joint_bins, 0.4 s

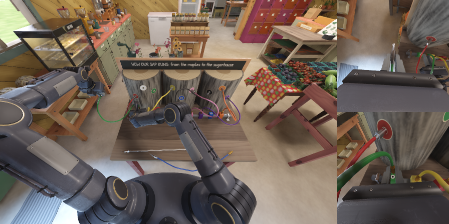R joints -35 83 12 64 61 -44 115, 632 228 113, 85 17 -50, 20 -98 0, 12. L joints 33 26 24 76 -33 50 0, 593 426 301, 45 7 -89, 8 -100 -4, 13. Torso joints 563. Base. Head 0 50. Camera 51 2 772, 64 0 -77, 0 -100 0

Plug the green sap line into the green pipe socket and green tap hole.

128 138 127 123 121 128 136 0 128 128 128 128 128 128 128 0 128 128 128 128 128 128
